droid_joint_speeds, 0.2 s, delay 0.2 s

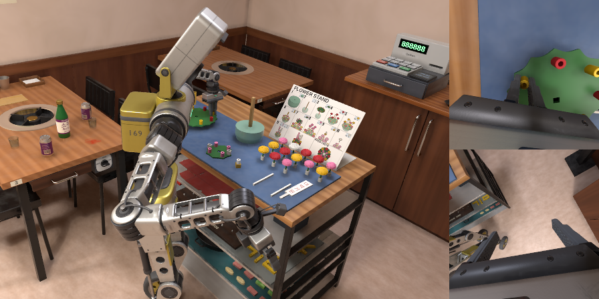R joints -36 72 54 105 91 -87 153, 363 -486 219, 37 21 -91, 49 -87 0, 110. L joints 103 107 -124 60 102 -70 -97, 171 710 55, 6 -6 -100, -75 -66 -1, 16. Torso joints 483. Base. Camera 221 -1285 1000, 1 86 -51, 100 3 7

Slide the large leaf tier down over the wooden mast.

[0.00, 0.01, 0.01, 0.00, 0.00, -0.01, 0.01, 0.00, 0.04, 0.06, 0.80, 0.27, -0.37, -0.75, 0.23, 0.93, -0.005, 0.000, 0.000, 0.00]
